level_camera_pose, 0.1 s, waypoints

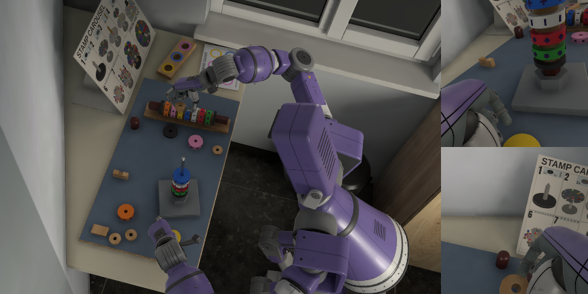R 27 1382 1007, -14 94 -31, -92 0 40, 19, tips 17 23 107, 17 69 108, 6 45 63, -10 43 56. L 23 1501 610, 27 94 21, 61 0 -79, 38, tips 15 -10 115, 15 -83 115, 6 -43 74, -10 -40 66. Base. Camera 1539, 10 84 53, 99 -12 0
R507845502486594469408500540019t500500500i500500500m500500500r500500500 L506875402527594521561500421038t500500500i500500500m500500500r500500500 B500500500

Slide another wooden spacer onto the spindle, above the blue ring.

R508835486489594468405500532004t500506498i502490496r500499500 L506875403527594521561500421038t500499500i500501500
